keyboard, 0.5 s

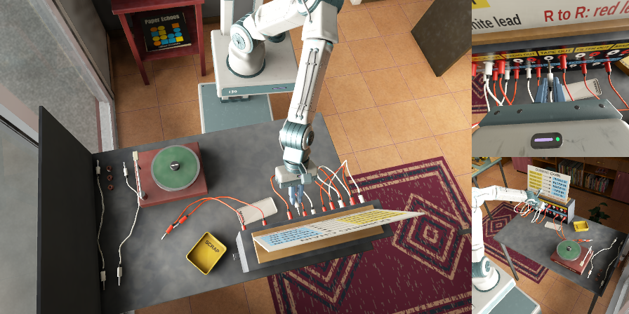R 227 875 222, 14 82 -56, -97 1 -23, 10. Camera 1020, 5 93 38, 100 -5 0

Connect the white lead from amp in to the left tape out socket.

> d4 f1 s14 x10
